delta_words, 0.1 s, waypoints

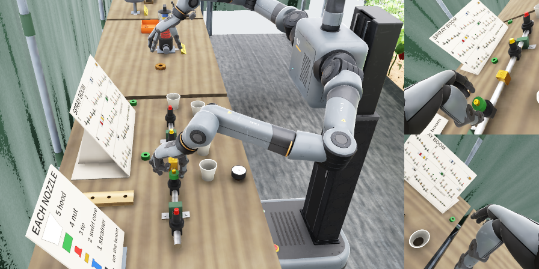R -138 629 1533, 0 100 1, -98 0 -19, 96, tips 17 -13 122, 29 106 123, 6 107 125, -18 107 121. L -78 754 881, 0 100 0, 92 0 -38, 46, tips 20 -14 124, 26 -77 124, 6 -77 125, -13 -41 66. Base. Camera 1716, 1 57 82, 100 -2 0

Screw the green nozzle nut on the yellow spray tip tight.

R right 1 away 2 tipaway 0t500500500 L right 10 down 7 away 5 tipaway 0 close 9t497496499i500502500m500503499r500500501
